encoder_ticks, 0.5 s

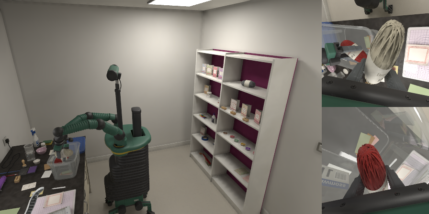R joints -11 67 57 52 -40 57 4, 584 238 155, 12 43 -89, -72 66 22, 49. L joints 50 42 34 52 1 91 -35, 546 406 317, 15 -36 -92, 23 92 -33, 48. Torso joints 711. Base. Camera 167 1902 1210, -27 -90 -35, -96 29 1
1918,2810,2701,2636,1587,2693,2096,49,2613,2529,2430,2634,2064,3087,1648,48,711,0,0,2048

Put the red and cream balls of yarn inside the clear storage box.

1876,2931,2662,2567,1582,2654,2032,45,2614,2527,2430,2637,2064,3087,1648,44,711,0,0,2048
